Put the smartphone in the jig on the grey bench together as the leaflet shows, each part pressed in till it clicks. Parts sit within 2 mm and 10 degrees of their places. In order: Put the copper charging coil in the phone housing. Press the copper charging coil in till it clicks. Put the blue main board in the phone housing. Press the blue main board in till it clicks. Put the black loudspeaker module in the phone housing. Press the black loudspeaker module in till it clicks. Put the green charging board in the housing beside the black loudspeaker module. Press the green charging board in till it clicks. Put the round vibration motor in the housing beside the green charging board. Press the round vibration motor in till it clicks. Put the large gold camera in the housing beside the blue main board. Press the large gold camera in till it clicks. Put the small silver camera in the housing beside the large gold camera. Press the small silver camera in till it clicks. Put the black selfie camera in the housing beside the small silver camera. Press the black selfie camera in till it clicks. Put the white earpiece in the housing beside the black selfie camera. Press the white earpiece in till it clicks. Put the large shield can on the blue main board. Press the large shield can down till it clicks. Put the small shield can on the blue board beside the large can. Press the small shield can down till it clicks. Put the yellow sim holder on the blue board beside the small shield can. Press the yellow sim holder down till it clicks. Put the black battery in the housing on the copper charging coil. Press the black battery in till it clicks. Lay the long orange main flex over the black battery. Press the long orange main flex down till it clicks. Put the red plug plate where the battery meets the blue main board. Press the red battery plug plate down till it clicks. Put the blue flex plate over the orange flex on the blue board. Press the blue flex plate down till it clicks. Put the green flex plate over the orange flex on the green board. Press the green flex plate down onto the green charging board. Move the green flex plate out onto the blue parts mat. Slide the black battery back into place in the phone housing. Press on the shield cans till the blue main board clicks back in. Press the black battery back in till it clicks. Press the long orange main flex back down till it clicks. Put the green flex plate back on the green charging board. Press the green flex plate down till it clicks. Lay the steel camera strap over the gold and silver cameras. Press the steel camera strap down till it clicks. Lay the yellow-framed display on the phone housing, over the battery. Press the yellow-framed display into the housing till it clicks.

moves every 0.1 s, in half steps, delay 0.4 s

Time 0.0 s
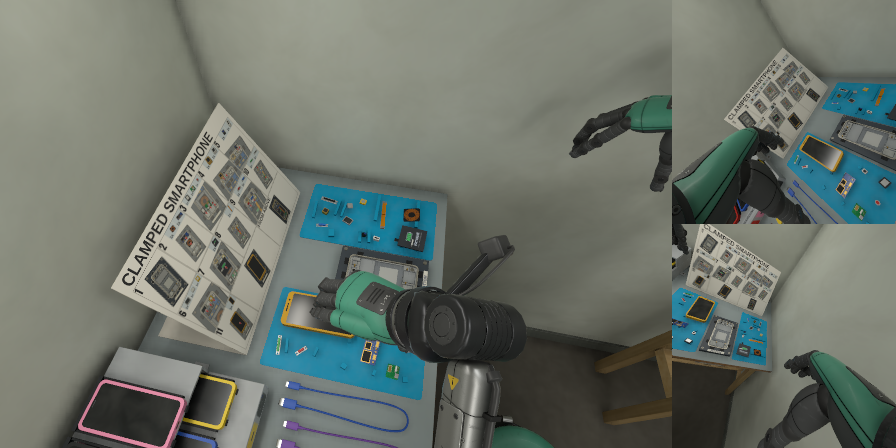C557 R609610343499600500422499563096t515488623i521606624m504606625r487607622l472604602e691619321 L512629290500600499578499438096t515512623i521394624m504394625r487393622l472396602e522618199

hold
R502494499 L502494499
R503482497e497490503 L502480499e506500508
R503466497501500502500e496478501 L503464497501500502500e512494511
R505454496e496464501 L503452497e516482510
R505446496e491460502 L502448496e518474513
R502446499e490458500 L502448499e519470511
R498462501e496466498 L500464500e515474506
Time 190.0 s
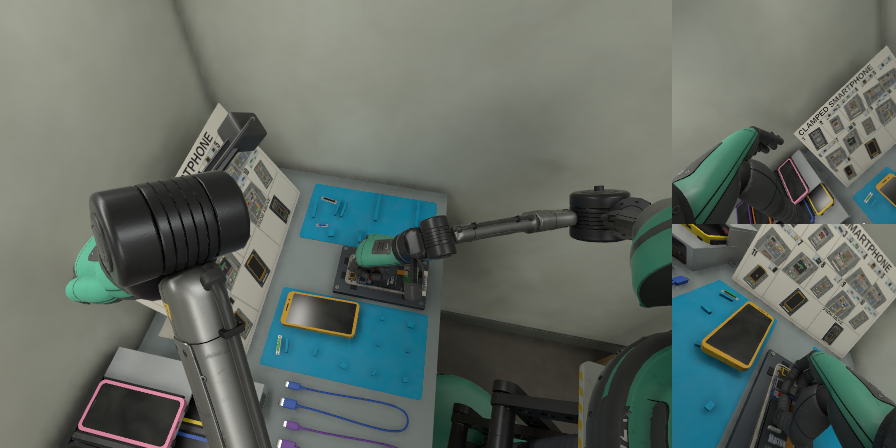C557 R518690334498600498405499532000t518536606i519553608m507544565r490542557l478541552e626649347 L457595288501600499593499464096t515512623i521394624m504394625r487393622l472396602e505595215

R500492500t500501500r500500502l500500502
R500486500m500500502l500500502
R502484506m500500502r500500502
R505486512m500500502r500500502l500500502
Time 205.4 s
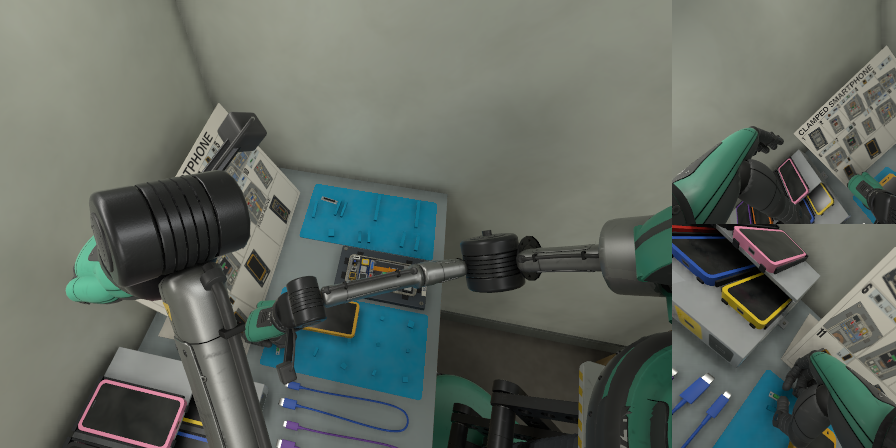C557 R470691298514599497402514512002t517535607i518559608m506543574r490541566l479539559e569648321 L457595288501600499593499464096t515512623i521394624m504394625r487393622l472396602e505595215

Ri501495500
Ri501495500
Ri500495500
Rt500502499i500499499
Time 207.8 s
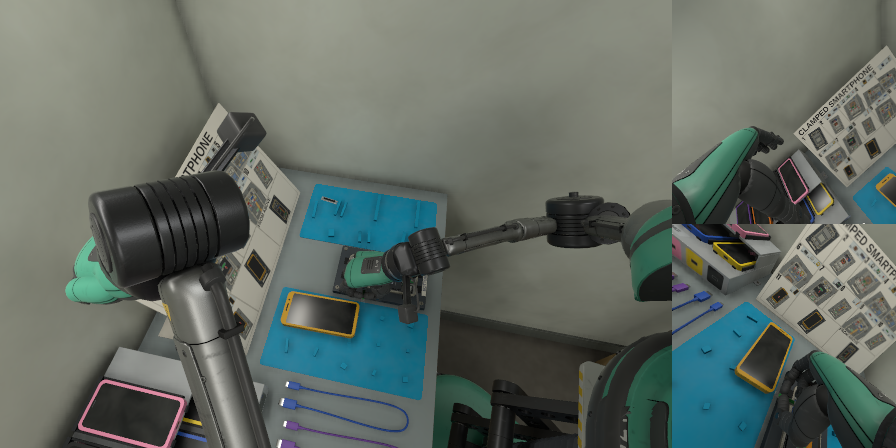C557 R516684322503600498403503524000t517537606i519552608m506545565r490542558l478541553e615652345 L457595288501600499593499464096t515512623i521394624m504394625r487393622l472396602e505595215

R543512521501502501500
R523510511
R510506505
hold
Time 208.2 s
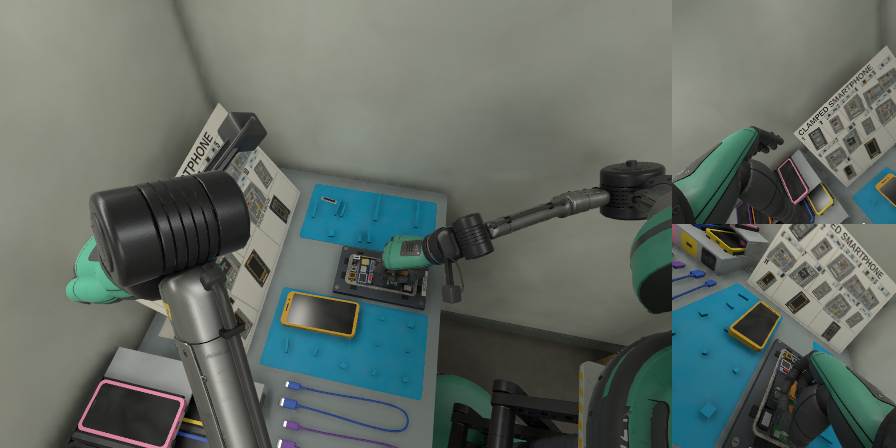C557 R533685331499600498404499528000t517537606i519552608m506545565r490542558l478541553e637639353 L457595288501600499593499464096t515512623i521394624m504394625r487393622l472396602e505595215

hold
hold
hold
R500506500
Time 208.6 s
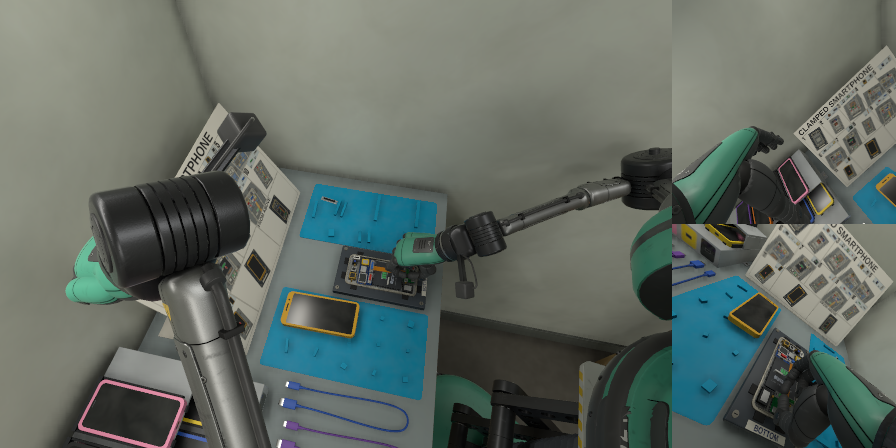C557 R538687334498600499404499528000t517537606i520552608m506545565r490542558l478541553e644632354 L457595288501600499593499464096t515512623i521394624m504394625r487393622l472396602e505595215

R501510501
R501512501
R501508501t500503499i500498499
R500504500t500501500i500499500
Rt500499500i500501500
Rt500498500
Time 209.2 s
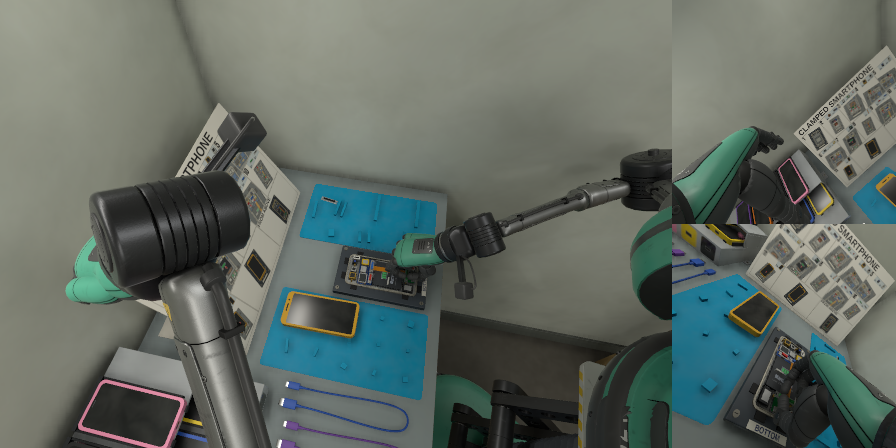C557 R538688334498600499404499528000t517537606i519552608m506545565r490542558l478541553e644633354 L457595288501600499593499464096t515512623i521394624m504394625r487393622l472396602e505595215

Rt500497500i500502500
R500500500t500497500i500503500
Rt500499500i499505500m500499504r500500503l500500502
Rt500501500m500500506r500500504l500500503
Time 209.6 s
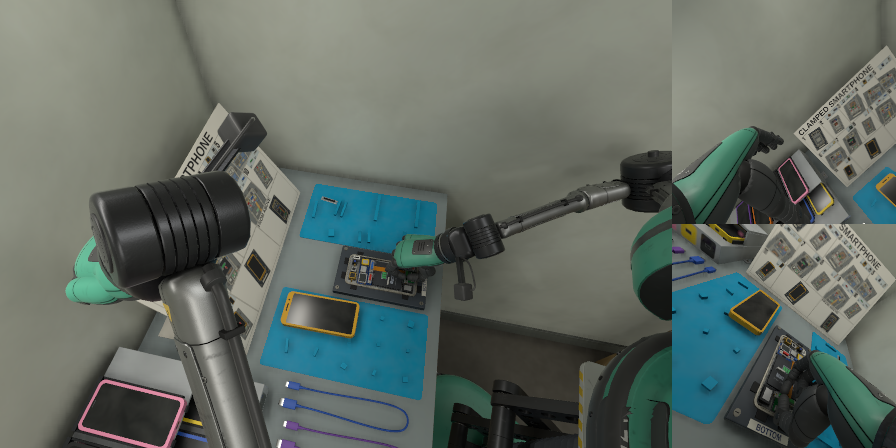C557 R538689334498600499404499528000t517537606i519552608m506545565r490542558l478541553e644633354 L457595288501600499593499464096t515512623i521394624m504394625r487393622l472396602e505595215

Ri499503500m500499507r500499503l500499503
R500492500m500500502r500500502l500500503
R501486501m500500502r500500502
R502484509m500500502r500500502l500500502
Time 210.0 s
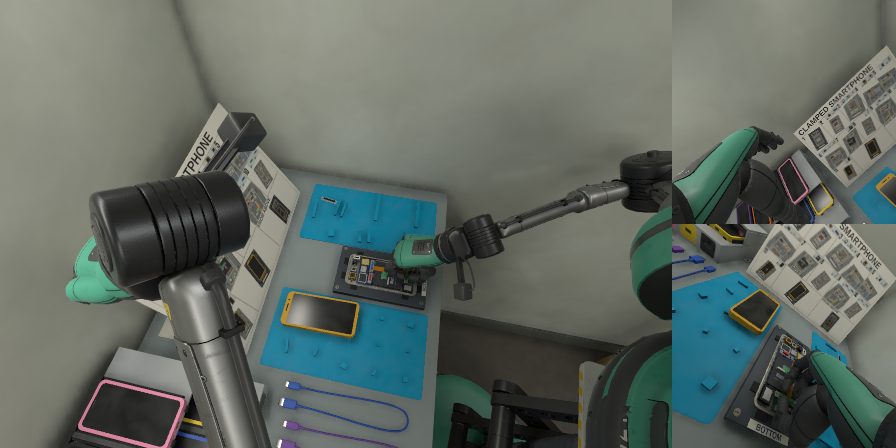C557 R538690334498600499404499528001t517534606i519556608m506544566r490542558l478541553e644633354 L457595288501600499593499464096t515512623i521394624m504394625r487393622l472396602e505595215

R503486513r500500502
R502492509m500500502r500500502
Rr500500502l501500501
hold
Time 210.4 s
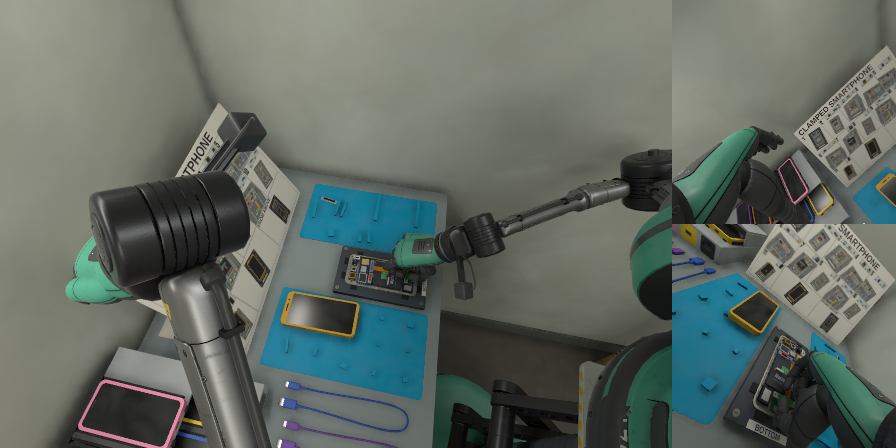C557 R538688334498600499404499528001t517535606i518559608m506544571r490541562l478541557e644632354 L457595288501600499593499464096t515512623i521394624m504394625r487393622l472396602e505595215

R500498500r500499501l501499501
R499500501r500499501
R491504502502502511500
R484510503504502520500
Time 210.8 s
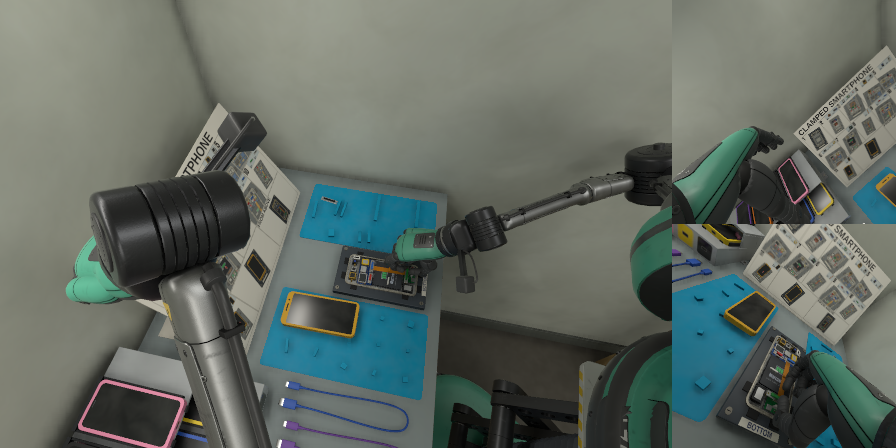C557 R538686336498600499404499528001t517535606i518559608m507543574r490541565l478540559e645630355 L457595288501600499593499464096t515512623i521394624m504394625r487393622l472396602e505595215

R489514502505500514500
R496516501
R499518501501500501500
R500524500
R501530501
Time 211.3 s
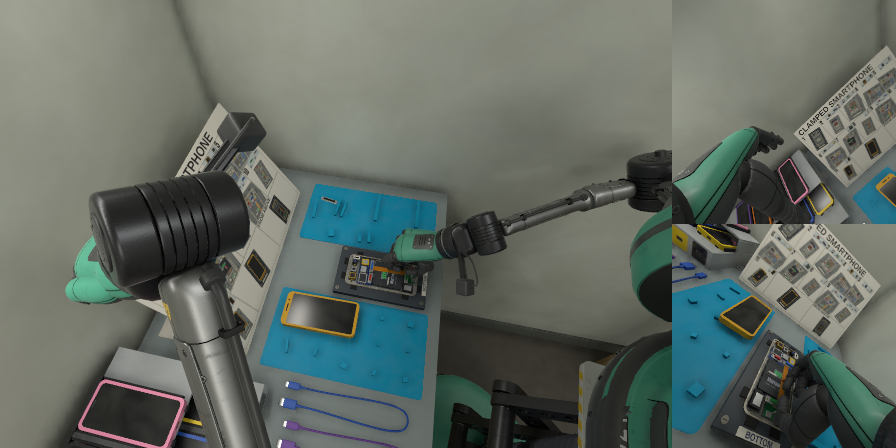C557 R536688337490599501405490529001t517535606i518559608m507543574r490540566l479539559e646632353 L457595288501600499593499464096t515512623i521394624m504394625r487393622l472396602e505595215

R500532503
R497532505499500499500t502498505
R497526505t503497507
R495506507t503496508
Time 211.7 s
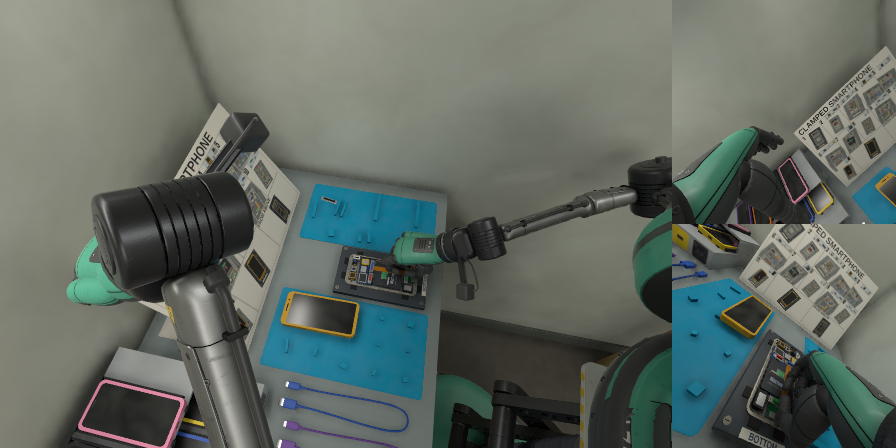C557 R536690336488599502405488529000t516537602i518559608m507543574r490540566l479539559e647634351 L458594288500600500593499464096t515512623i521394624m504394625r487393622l472396602e505595215

R495484507t503496509
R498468510t503495508
R504462510
R505472506t499500499
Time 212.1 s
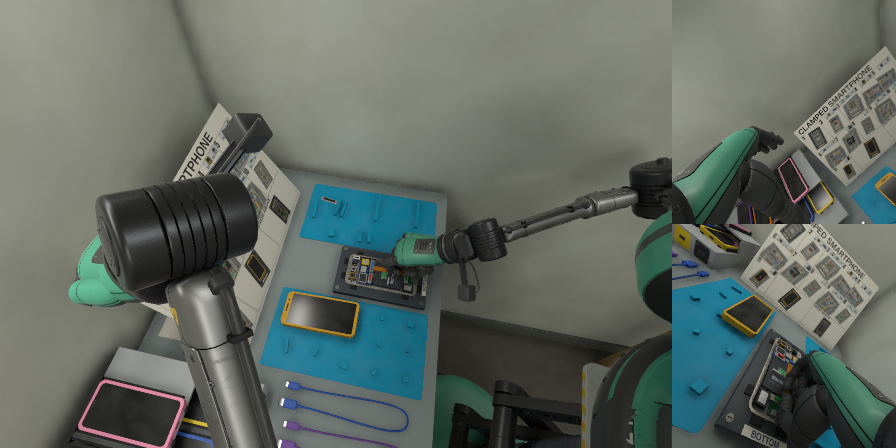C557 R536690336488599502405488528000t516538601i518559608m507543574r490540566l479539559e647635351 L458594288500600500593500464096t515512623i521394624m504394625r487393622l472396602e505595215

Rt498502497
hold
hold
R500500500500492500500t500502499i500498500
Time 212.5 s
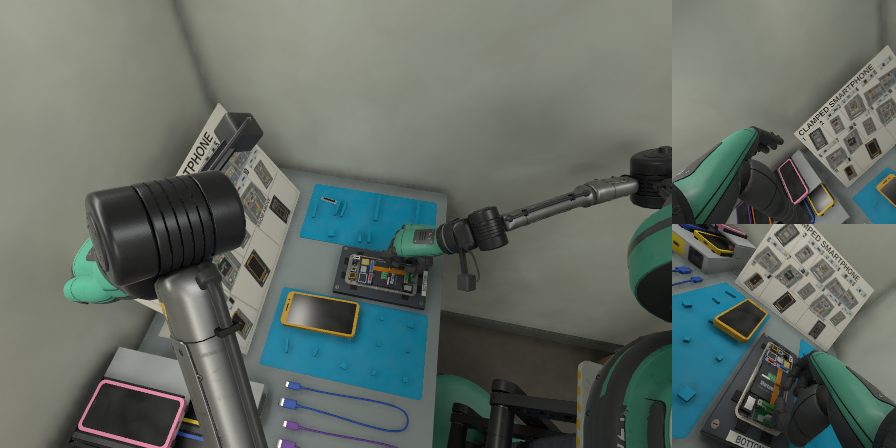C557 R536684338489599501405489529004t519533610i518559608m507543574r490540566l479539559e647631354 L457595288501600499593499464096t515512623i521394624m504394625r487393622l472396602e505595215

R500500500500484500500t500501498i500498499
R500502497499474499500t500501500i500499500e491452529
R500502497500466497500t500500499i500499499
R500504497500462497500t501502499i501497499m500500497r500500498l500500498
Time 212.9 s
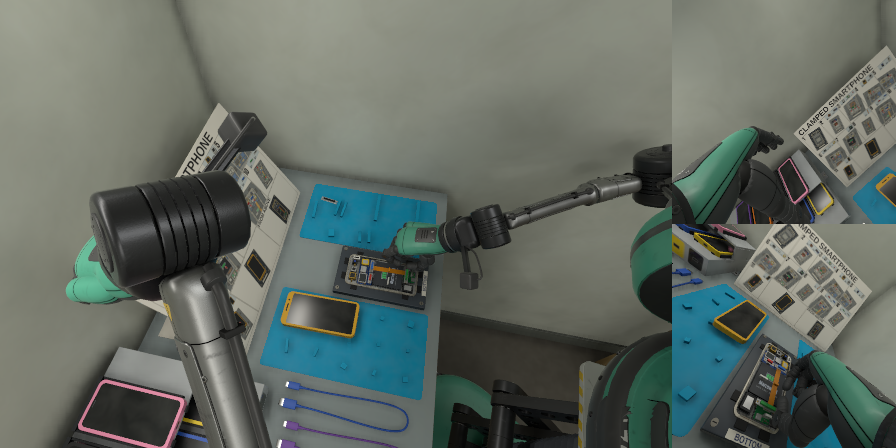C557 R536683338489599501405489528001t517535607i518559608m507543574r490540566l479539559e647630354 L457595288501600499593499464096t515512623i521394624m504394625r487393622l472396602e505595215

R500502497499460499500t500499500i500499500m499500500r500500501l500500501
R500504497499460499500t500502499i500498499m500500499r500500499l500500499
R502504496500460497500t500500501i500501501m500500502r500500501l500500501e459432526
R501504499500462497500i500501501e469458514
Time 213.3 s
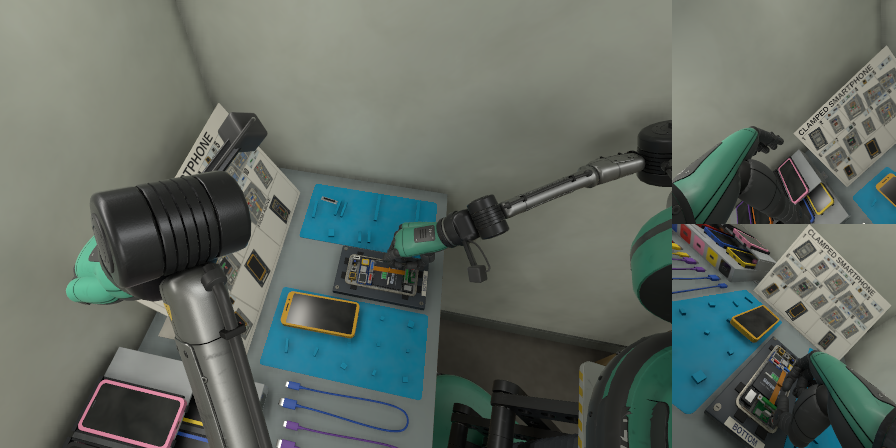C557 R536684338490599500401490508000t517536606i518557607m507543574r490540566l479539559e646621359 L457595288501600499593499464096t515512623i521394624m504394625r487393622l472396602e505595215

R501502501500464497500
R503504500500462497500
R503504497500460497500
R502502496500460497500
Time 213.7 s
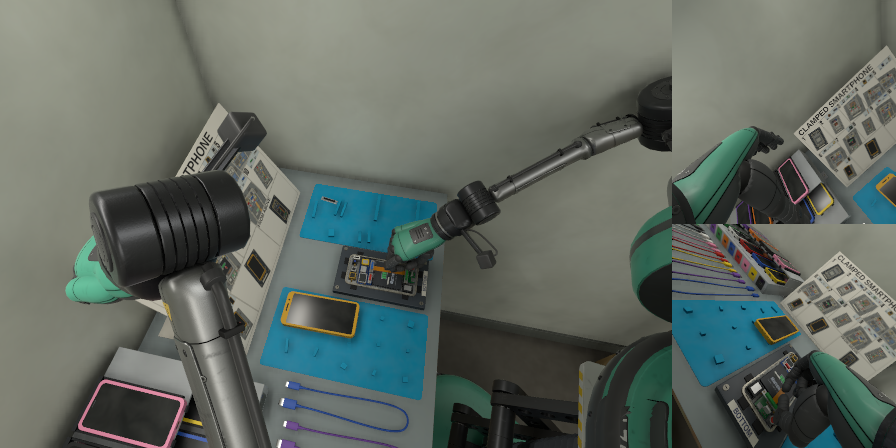C557 R537685337492600497403492479000t518537606i519556607m506543573r490540565l478539559e639605366 L457595288501600499593499464096t515512623i521394624m504394625r487393622l472396602e505595215

R502502496501460499500
R502502496501460499500
R502504496501460499500
R502504496501460499500
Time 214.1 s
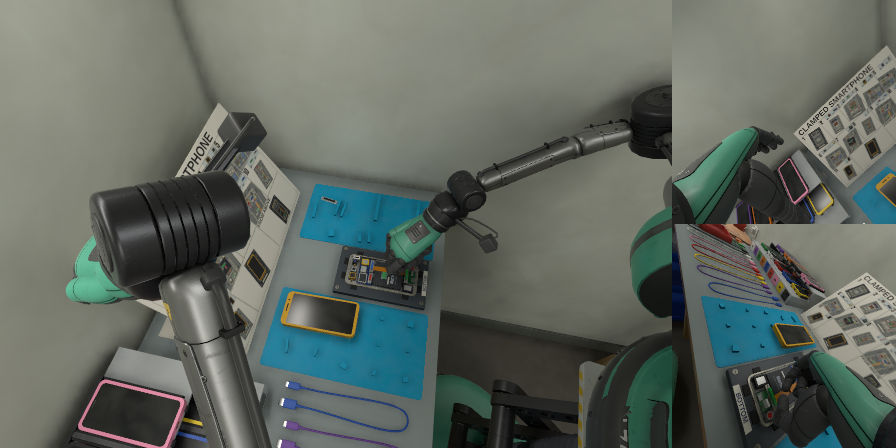C557 R537686337495600496412493453000t518537606i519557608m506543574r490540566l478539559e638609366 L457595288501600499593499464096t515512623i521394624m504394625r487393622l472396602e505595215

R502504496503460497500
R502502496503460497500
R501502499501462499500
R501504499501462499500
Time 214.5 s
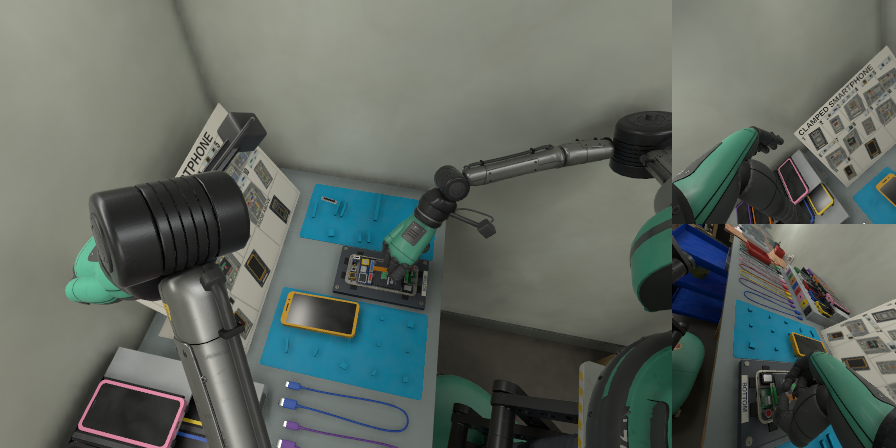C557 R537686336497600496429495429000t518537606i519557608m506543574r490540566l478539559e636620364 L457595288501600499593499464096t515512623i521394624m504394625r487393622l472396602e505595215

R503504497501462499500
R502502496503466500500
R502502496503470500500
R501502499501480499500
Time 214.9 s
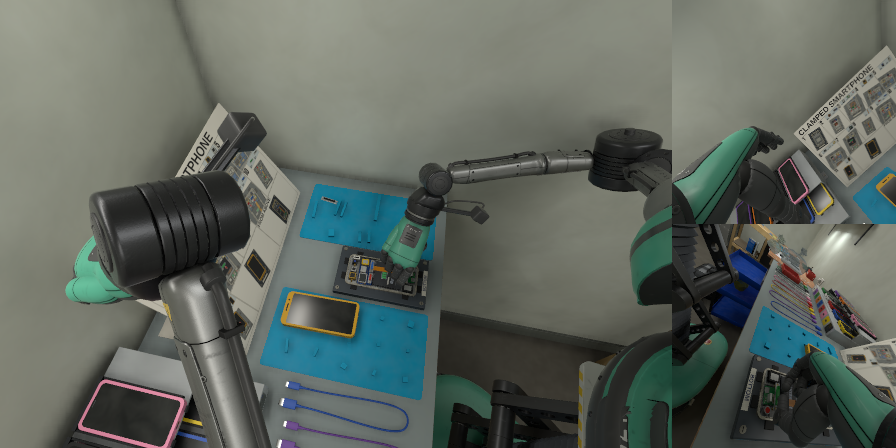C557 R538687336499600497453497412000t518537606i519557608m506543574r490540566l478539559e630628362 L457595288501600499593499464096t515512623i521394624m504394625r487393622l472396602e505595215

R500502500501490499500
R500508500501496499500
R501514499
R500518500
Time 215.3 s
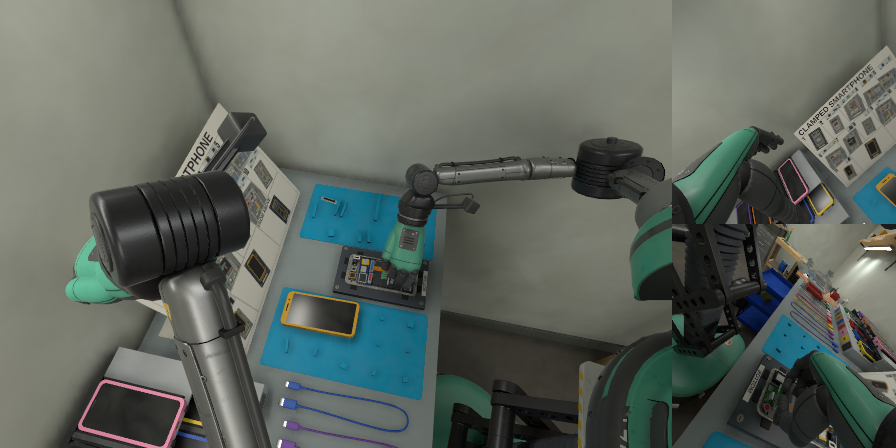C557 R538688335499600498475498403000t518537606i519557608m506543574r490540566l478539559e624632361 L457595288501600499593499464096t515512623i521394624m504394625r487393622l472396602e505595215

R501522501
R501528501t499500501i499501501
R501534501t500500501i500499501
Rt500503500i500497500m500500497r500500497l501500498
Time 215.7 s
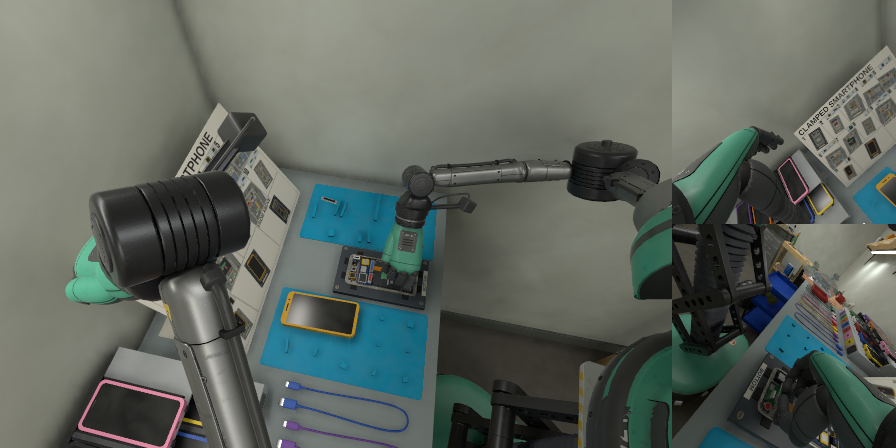C557 R538689335500600499478499402000t518537606i519557607m506543574r490540566l478539559e622633360 L457595288501600499593499464096t515512623i521394624m504394625r487393622l472396602e505595215

R501530501
R501510501m500500497r500500497l501500497
R501488504i500498502m500500497r500500497
R497472505m500500497l501500498
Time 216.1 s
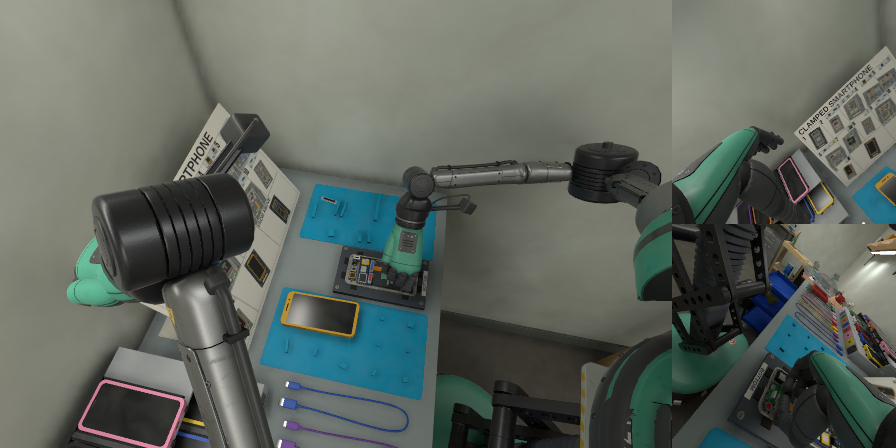C557 R538690335499600499478499402000t518536604i519557605m506543574r490540566l478539559e622634360 L458594288500600500593499464096t515512623i521394624m504394625r487393622l472396602e505595215

R491460502t500498502i500503502m500500502r500500502l500500502
R493472501i499503502m500500502r500499503l500500502
Rr500500502
Rm500500502r500500502l500500502
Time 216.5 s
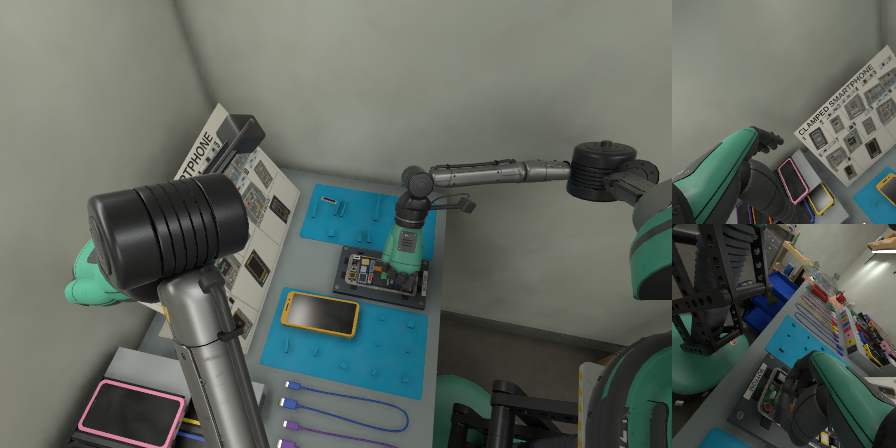C557 R538688335500600499478499402000t518539604i519554606m507544570r490540562l479539556e622633360 L457595288501600499593499464096t515512623i521394624m504394625r487393622l472396602e505595215

R500500500
Rm500500502
R501498501500508503500
R503498503499518508500
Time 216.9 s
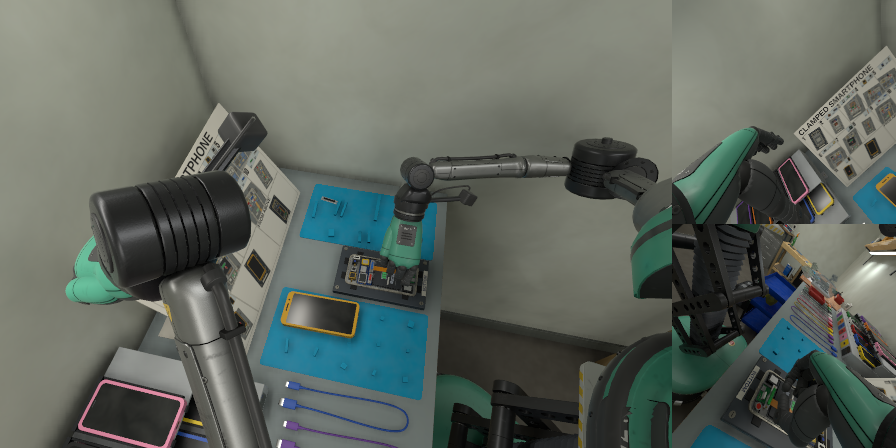C557 R537684335500600499478499402000t518537606i518557608m507543571r490540564l479539558e621632361 L457595288501600499593499464096t515512623i521394624m504394625r487393622l472396602e505595215

R504500504501530513500
R505500509499542517500
R505498509502548520500
R505498509504548520500
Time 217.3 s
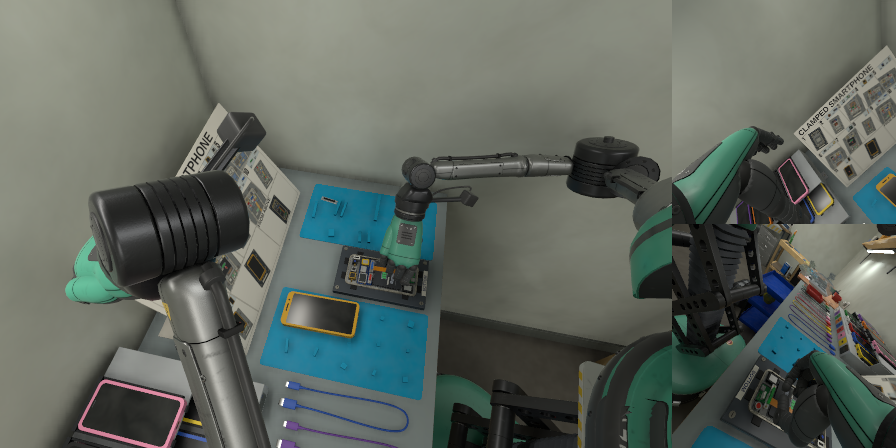C557 R536684336498600499474499403000t518537606i518557608m507543573r490540566l479539559e622632361 L457595288501600499593499464096t515512623i521394624m504394625r487393622l472396602e505595215

R504498504505540517500e534406518
R501500501503530513500e512418516
R500500500502524511500e509448508
R500500500504522510500
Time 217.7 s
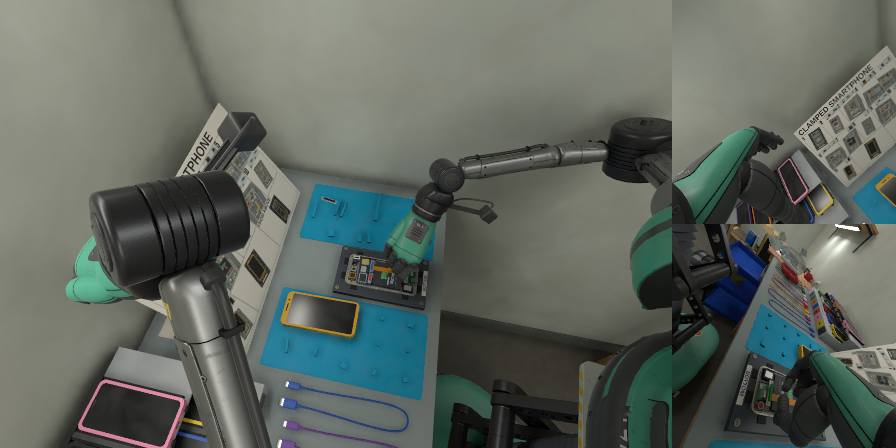C557 R537684338486599502446495416000t518537606i518557608m507543574r490540566l479539559e634623363 L457595288501600499593499464096t515512623i521394624m504394625r487393622l472396602e505595215

R504502502506530510500
R505500506510540515500
R508500509512548516500
R505498509515550516500
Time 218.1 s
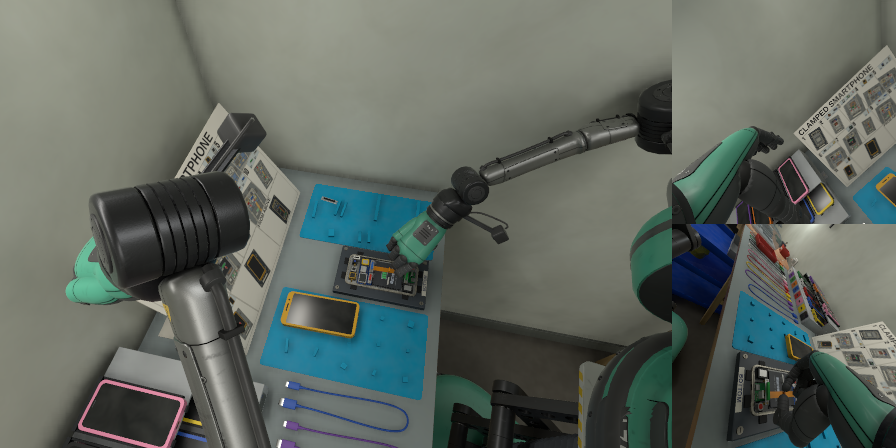C557 R537683339478597509429491430000t518537606i518557608m507543574r490540566l479539559e639607366 L457595288501600499593499464096t515512623i521394624m504394625r487393622l472396602e505595215

R504498507516550515500
R502498506518550514500
R502500506518548511500
R501500504515542508500
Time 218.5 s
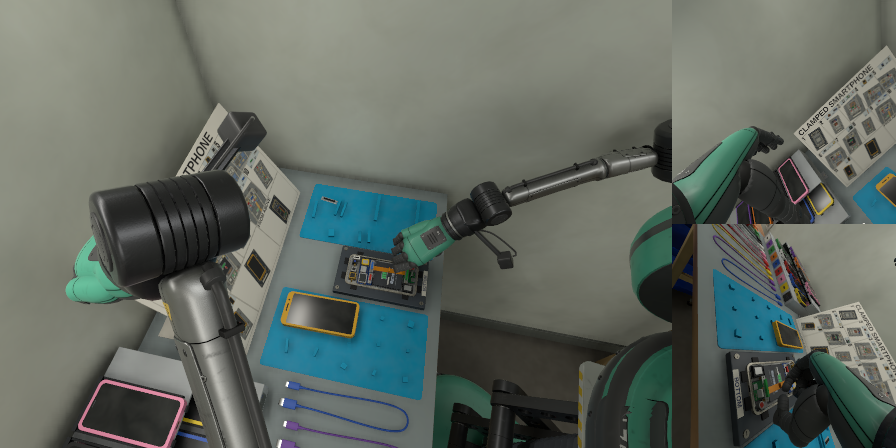C557 R538683341473594522413487453000t518537606i518557608m507543574r490540566l479539559e650618358 L457595288501600499593499464096t515512623i521394624m504394625r487393622l472396602e505595215

R503500503512530505500
R501500501508518503500
R500500500504510502500
R500500500
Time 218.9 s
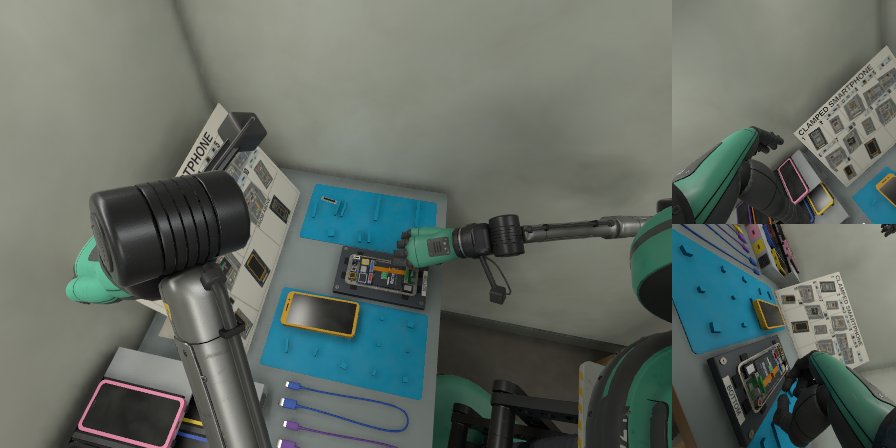C557 R539683343476588541403482483000t518537606i518557608m507543574r490540566l479539559e658641336 L457595288501600499593499464096t515512623i521394624m504394625r487393622l472396602e505595215

hold
hold
hold
R500500500499492499500
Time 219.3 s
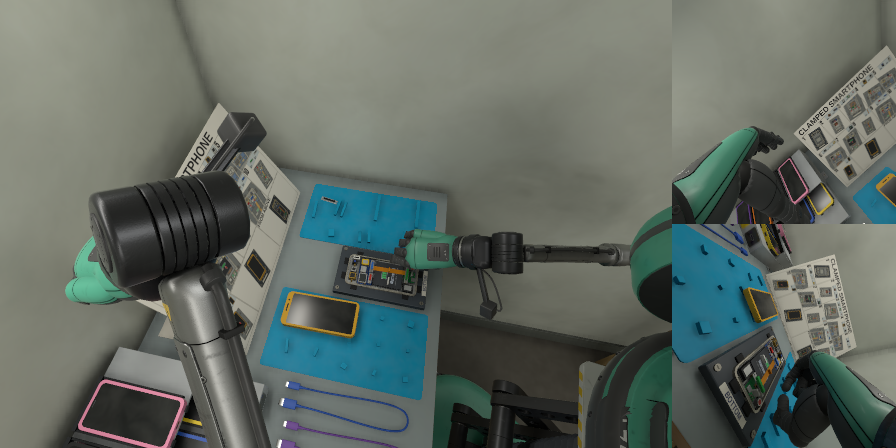C557 R539683343480585548402480495000t518537606i518557608m507543574r490540566l479539559e657650325 L457595288501600499593499464096t515512623i521394624m504394625r487393622l472396602e505595215

R499502499495484497500
R500504497490476495500
R500504497488470495500
R499504496488466492500
R498504494488464492500
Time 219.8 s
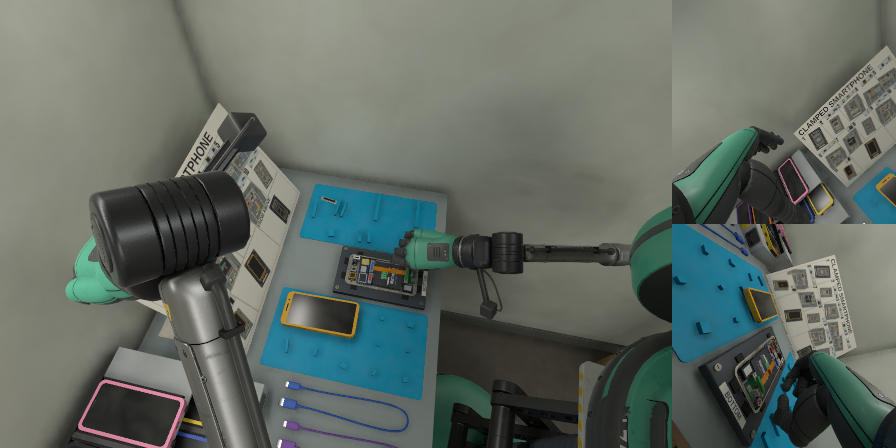C557 R539683343480586548402481493000t518537606i518557608m507543574r490540566l479539559e657649326 L457595288501600499593499464096t515512623i521394624m504394625r487393622l472396602e505595215

R499504493488464492500
R499502493488464489500
R499502493488466489500
R498504494488466489500
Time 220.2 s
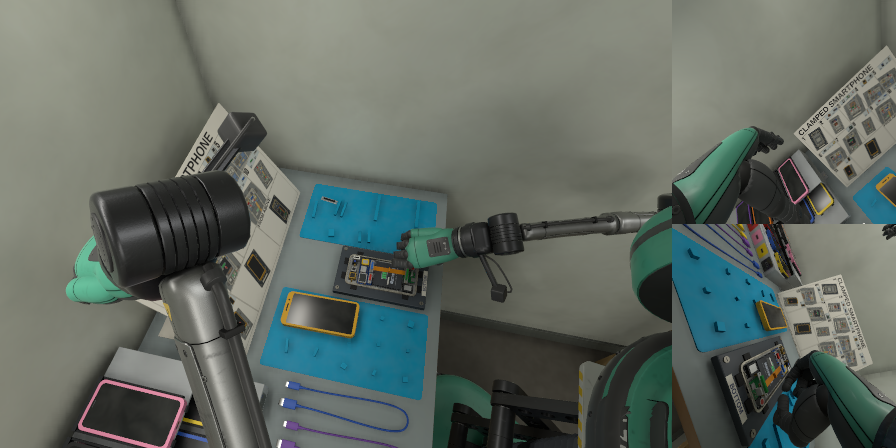C557 R539684342475590536405483474000t518537606i518557608m507543574r490540566l479539559e658638340 L457595288501600499593499464096t515512623i521394624m504394625r487393622l472396602e505595215

R498506491489464488500
R498504491491464487500
R498504491491464487500
R499504493491464487500e425434527
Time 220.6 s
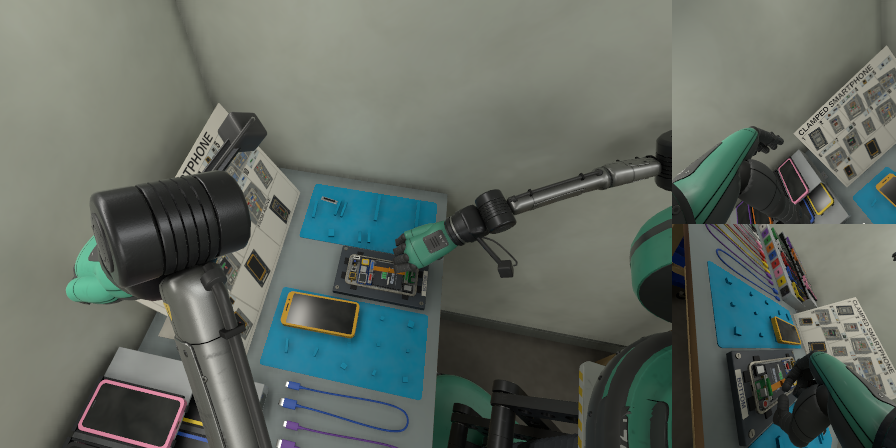C557 R539685340473594522414487452000t518537606i518557608m507543574r490540566l479539559e651618357 L457595288501600499593499464096t515512623i521394624m504394625r487393622l472396602e505595215

R499502493494466487500
R498502491494466487500
R498504489495464486500
R498504489495464486500
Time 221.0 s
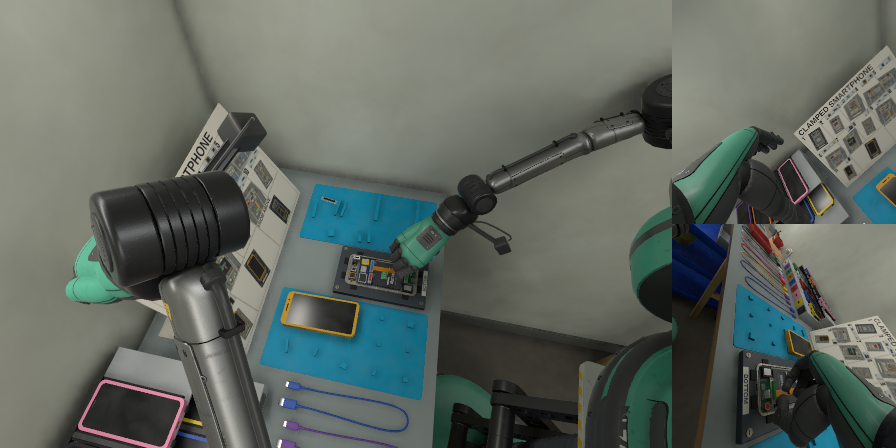C557 R538686339477597510428490431000t518537606i518557608m507543574r490540566l479539559e637602367 L457595288501600499593499464096t515512623i521394624m504394625r487393622l472396602e505595215

R496502490497464487500
R498502491498466486500
R499502493499470487500
R499504493501474489500
